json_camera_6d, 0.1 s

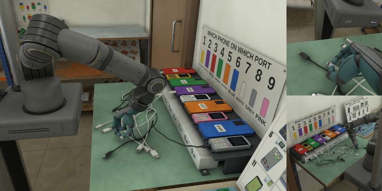R -70 137 763, -5 100 3, -78 -6 63, 2, tips 14 27 91, 15 47 92, 5 37 56. Base. Camera 502, 1 -89 -46
{"arm": {"position": [-0.070, 0.137, 0.763], "rotation": [-0.628, -0.010, -0.778, -0.776, -0.061, 0.627], "gripper": 0.002, "thumb": [0.014, 0.027, 0.091], "index": [0.015, 0.047, 0.092], "middle": [0.005, 0.037, 0.056]}, "base": [0.000, 0.000, 0.000]}

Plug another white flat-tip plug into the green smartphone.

{"arm": {"position": [-0.097, 0.133, 0.780], "rotation": [-0.527, 0.017, -0.850, -0.845, -0.121, 0.521], "gripper": 0.000, "thumb": [0.015, 0.031, 0.089], "index": [0.016, 0.044, 0.090], "middle": [0.005, 0.037, 0.056]}, "base": [0.000, 0.000, 0.000]}
